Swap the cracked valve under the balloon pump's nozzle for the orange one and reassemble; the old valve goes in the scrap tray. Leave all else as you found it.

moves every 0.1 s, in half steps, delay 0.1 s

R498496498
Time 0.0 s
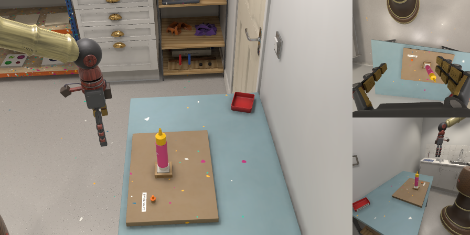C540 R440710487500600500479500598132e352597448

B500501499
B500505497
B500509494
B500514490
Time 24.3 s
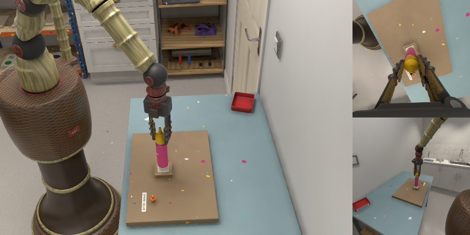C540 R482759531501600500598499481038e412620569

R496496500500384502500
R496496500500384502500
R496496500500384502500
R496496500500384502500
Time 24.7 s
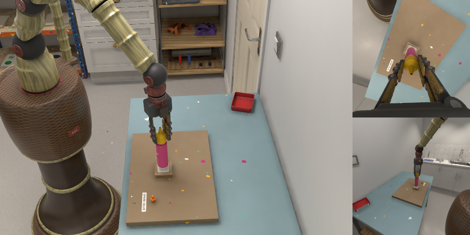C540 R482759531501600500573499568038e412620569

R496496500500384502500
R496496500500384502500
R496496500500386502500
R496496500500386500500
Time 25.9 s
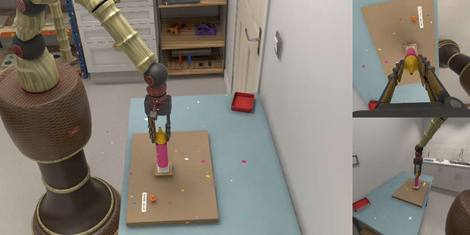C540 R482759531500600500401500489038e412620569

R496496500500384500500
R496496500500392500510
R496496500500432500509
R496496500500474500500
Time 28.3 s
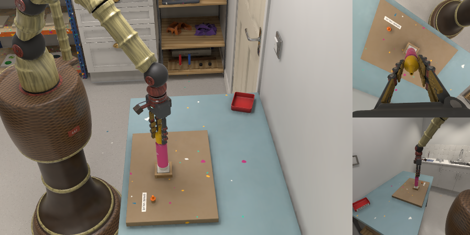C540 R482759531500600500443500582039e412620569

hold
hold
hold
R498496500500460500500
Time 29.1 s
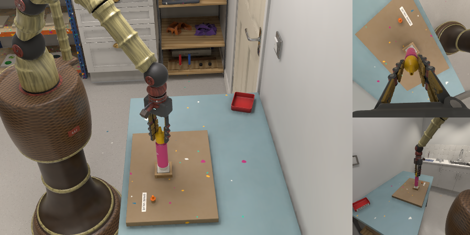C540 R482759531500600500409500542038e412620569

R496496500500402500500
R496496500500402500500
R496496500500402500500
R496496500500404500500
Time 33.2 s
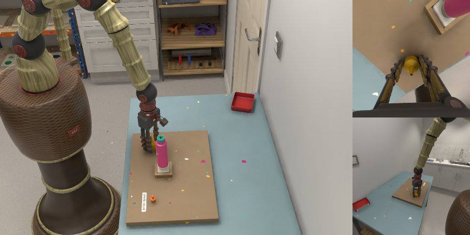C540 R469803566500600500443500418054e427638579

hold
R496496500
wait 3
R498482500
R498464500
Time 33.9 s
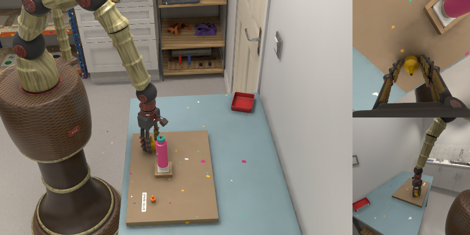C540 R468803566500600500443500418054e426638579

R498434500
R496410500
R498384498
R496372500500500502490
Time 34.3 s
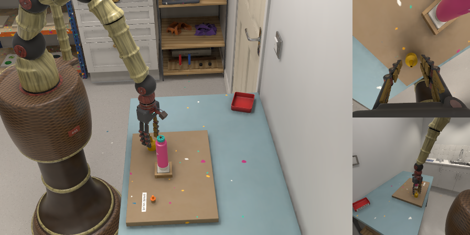C540 R468788566501600500443500418054e417625582

R498372500
R500382498
R502400492
R504414482500502500500
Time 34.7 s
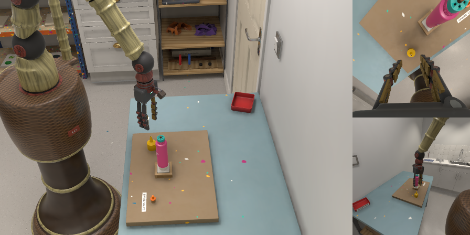C540 R468764566500600500443500418050e404612586

R509430470500506500500
R513442458500508502500
R519458442500510502500
R525472429500512500500
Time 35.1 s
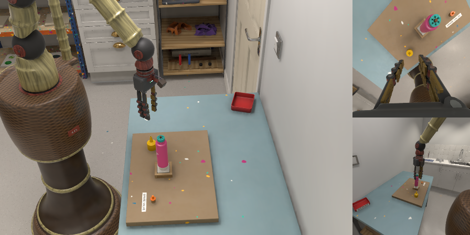C540 R470751560500600500440500420044e400608586

R532486415500514500500
R536496405500514500500
R532504409500514500500
R524510424500512500500
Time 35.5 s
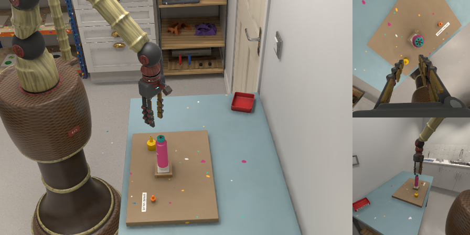C540 R479748541499600501432500427044e406613575

R515512450
R506514476498502498500
R500508494
hold
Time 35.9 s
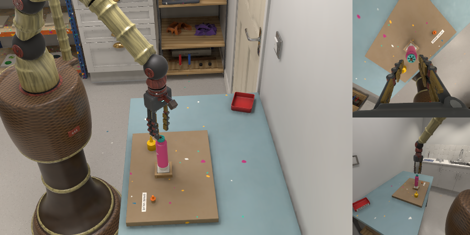C540 R482751531499600501429500430044e409617571

R496498500
hold
hold
hold
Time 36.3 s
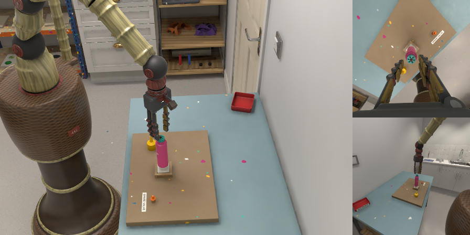C540 R482752531500600500429500430044e410617571

R498506500
R498514502
R496522502
R496522500500500500482
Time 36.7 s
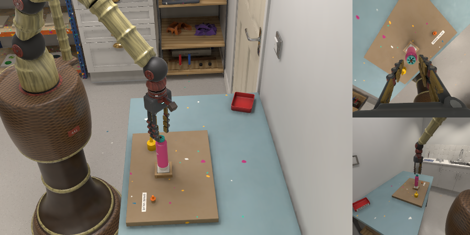C540 R482754531500600500429500430044e410618571

R496518498
R498510498
hold
R496500502
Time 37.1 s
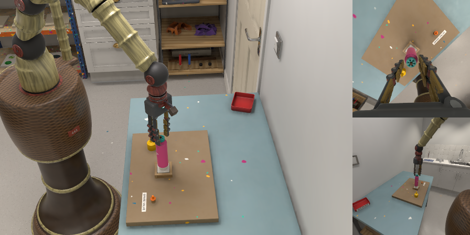C540 R482758531500600500429500430044e412620570

hold
hold
hold
hold
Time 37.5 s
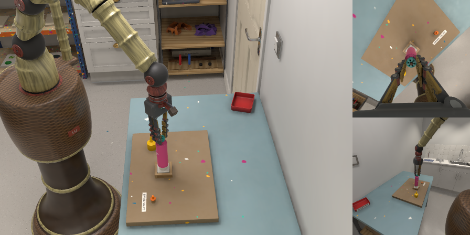C540 R482759531500600500429500430028e412620570

R496484500
R498470500
R500458506
R504456516500498500500
R517460540500492500500
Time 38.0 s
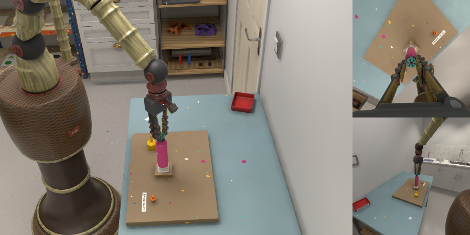C540 R482753532500600500429500430028e410617572

R529470565500486500500
R538484585500482500500
R540494591500480500500
R536504583500482500500
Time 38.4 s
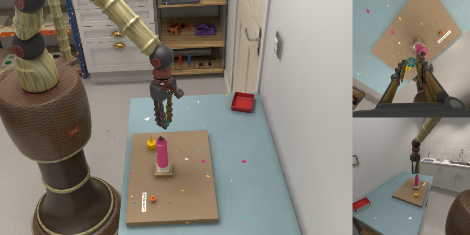C540 R489748547500600500437500423028e412616580

R529514569500486498500
R521528552502488498500
R515540542502490500500
R511554530502494500500
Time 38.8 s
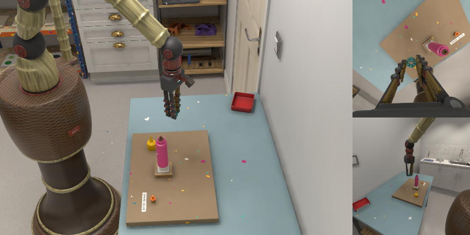C540 R495752559500600499444499417028e416617584

R508568522500496498500
R502588512
R498602504
R496616500
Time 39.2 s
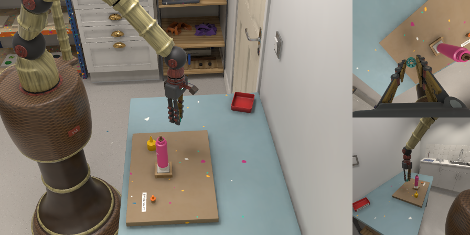C540 R498766564500600499447499415028e423625584

R496618500
R494610500
R496590500500500498500
R496564500
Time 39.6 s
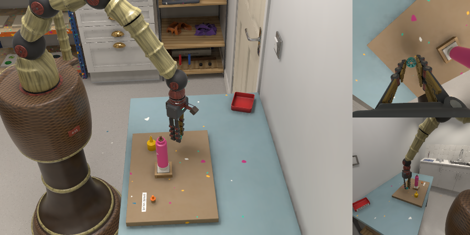C540 R497794564499600500447499415028e435643581

R496544500
R498526500
R496516500500500500516
R498506500
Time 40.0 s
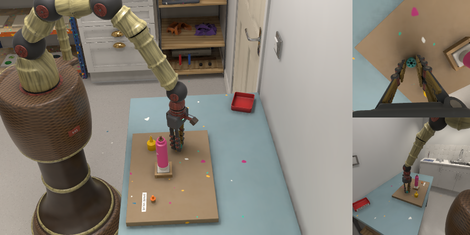C540 R497803565500600500447500415028e438648580

hold
hold
hold
hold
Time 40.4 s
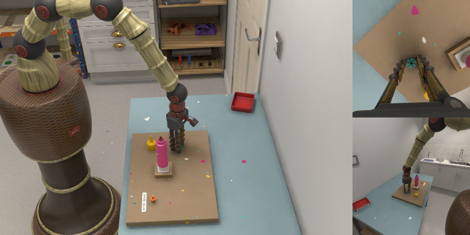C540 R497804565499600500447500415039e438649580

hold
hold
R496482500
R496464500
R498436498
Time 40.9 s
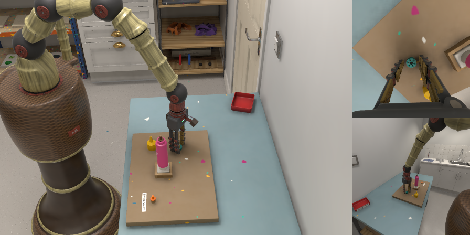C540 R497803565499600500447499415044e438648580

R498410500
R500384500
R498372500500500500481
R498372498
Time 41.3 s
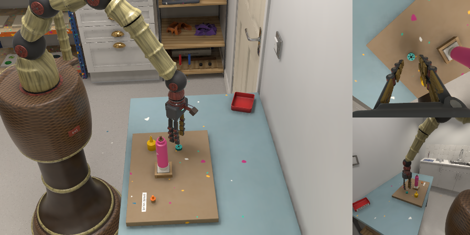C540 R497786565500600500447500415044e431636582

R496380498
R494396494
R490412486502502502500
R485428474502506502500
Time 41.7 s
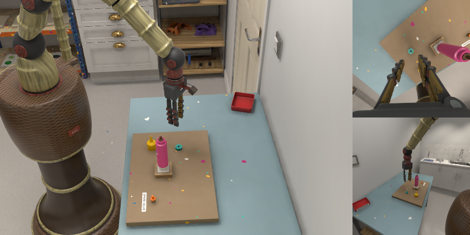C540 R497762564500600499447500415038e421622585

R479442462500510500500
R469456447500512500500
R463468435500514500500
R456482421500516500500
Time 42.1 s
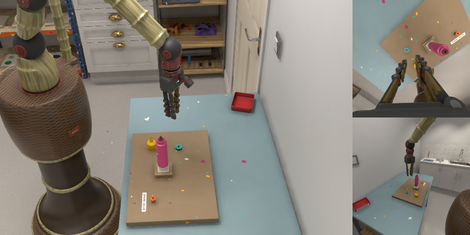C540 R493750557500600500442500418025e414616583

R452494411500518502500
R452506415500518502500
R459512429498516500500
R473514455498510500500
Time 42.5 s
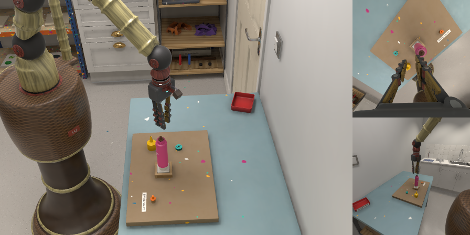C540 R484749539500600501433501426025e409615575

R484514478498506500500
hold
hold
hold
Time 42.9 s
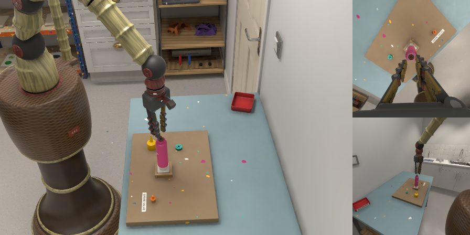C540 R481752533500600500429500430025e409616572

hold
R496512498
R496524500500500500481
R496528500
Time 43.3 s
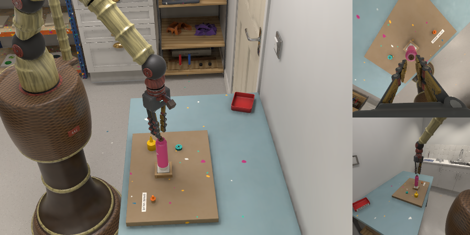C540 R481753533500600500429500430025e409617572

R498518500
R496510500
hold
hold
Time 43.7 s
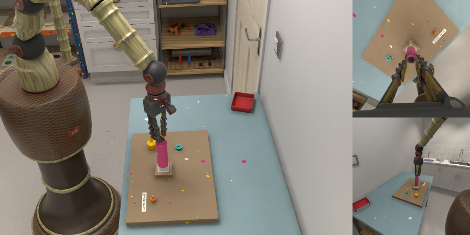C540 R481758533500600500429500430024e411619571

hold
hold
hold
R496484500
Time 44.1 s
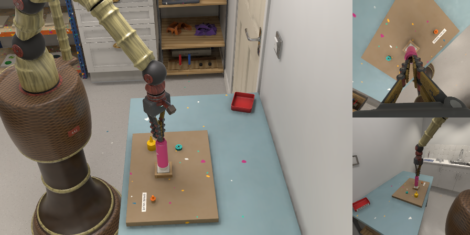C540 R481758533500600500429500430008e411619571

R498470502
R504458508500498500500
R514456522500494500500
R537462547500488500500
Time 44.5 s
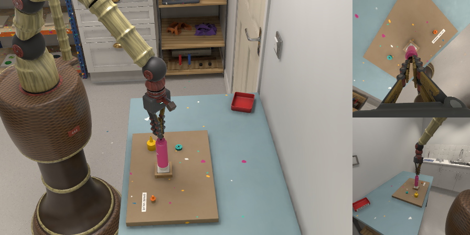C540 R481753533500600500429500430007e409617572

R561476573500482500500
R576494594502478498500
R584508604502476496500
R584520606502476494500
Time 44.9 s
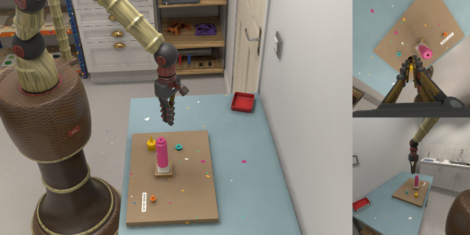C540 R493748547500600500438500422007e414617579

R584526604502478490500
R582532602502478486500
R582536602502480484500
R582538604502480484500
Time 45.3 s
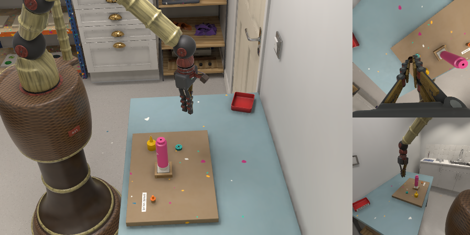C540 R511754569505600501452503413007e424623587

R584538604500480484500
R584538602500482484500
R584536602500484484500
R584536602500484484500
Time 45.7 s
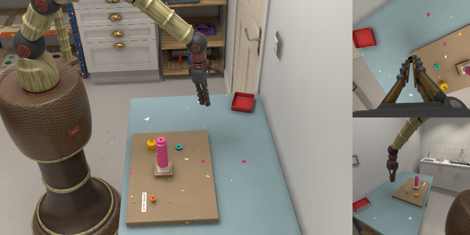C540 R529763591514599502465507407007e433632597

R582536602500484484500
R582538602500484484500
R582538602500486484500
R584536602500486482500
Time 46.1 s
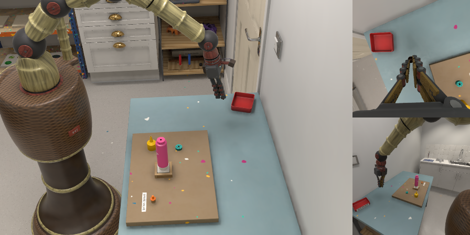C540 R549773615524597504478509403007e445648610

R584536600500488482500
R580538596500488484500
R572542587500490484500
R557546569500492484500
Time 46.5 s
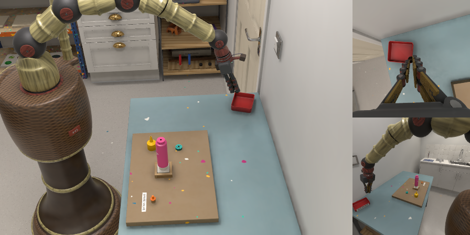C540 R566781636533594506488510401007e453666620

R541546551500494486500
R521536526500498490500
R508526510502500492500
R500510498
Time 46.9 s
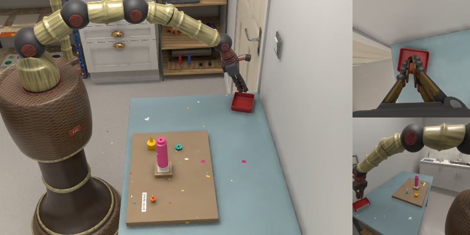C540 R574791646539592507492511401007e455676624

R496502496
hold
hold
R498508500
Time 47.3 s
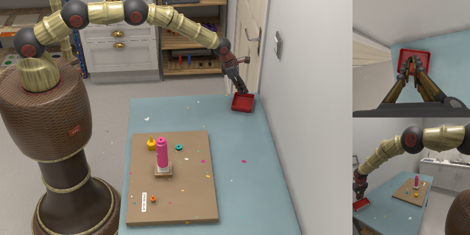C540 R574792646541591508492512401007e455677624

R496522502
R494542502
R496552502
R496550500
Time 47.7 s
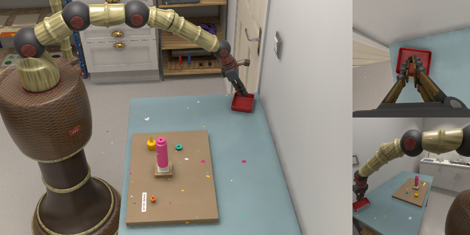C540 R575797646541591508492512401007e456681624

R498536500
R496518500
R494510500500500500519
R496502500
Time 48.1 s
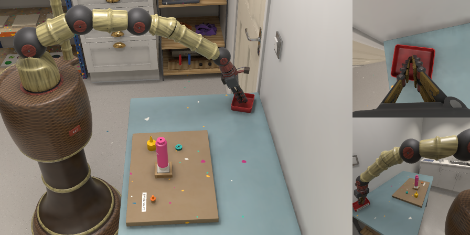C540 R575807647540591507492512401007e457688624

hold
hold
hold
hold
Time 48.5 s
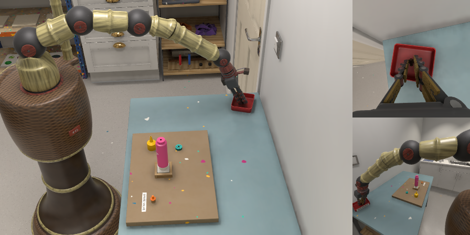C540 R575808647540591507492512401019e457689624

hold
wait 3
R496494498
hold
hold
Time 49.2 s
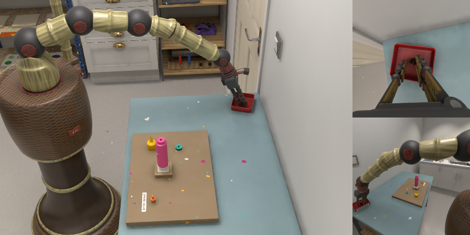C540 R575808646540591507492512401026e457689624

R496494500
hold
R496492500
R496480500
R494464500
R494446496
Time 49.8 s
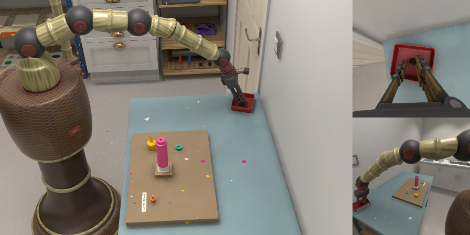C540 R574806646540591507492512401026e457686624

R488436488
R473434463502504500500
R455436439502506502500
R440440415504508504500
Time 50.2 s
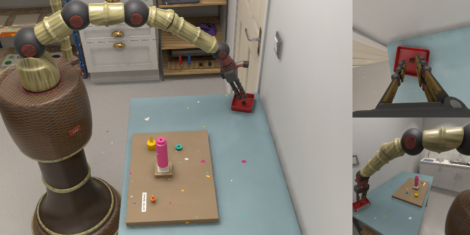C540 R572795643541591507491512401026e455676622

R430442401504510504500
R426446394504512506500
R428450399504514506500
R442458417504512506500
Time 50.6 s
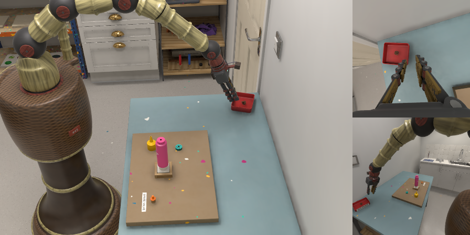C540 R557782621539592507483515403026e445652609

R453468435502508506500
R461472445502506506500
R461472445502508506500
R451462429502510508500
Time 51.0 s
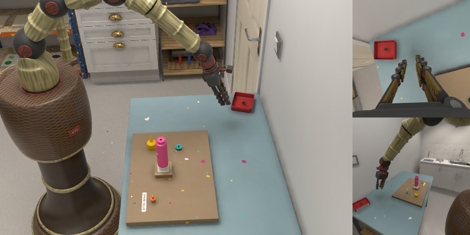C540 R548776607537593507476517404026e440644602

R438454413502512508500
R430448401504514508500
R424448396504516510500
R426446394504516510500
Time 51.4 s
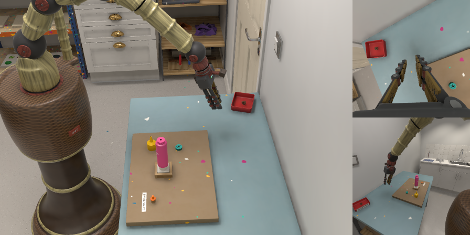C540 R538769592533594505467517407026e433637596

R426448392504516510500
R426448392504518510500
R426448394504518510500
R426450392504520510500
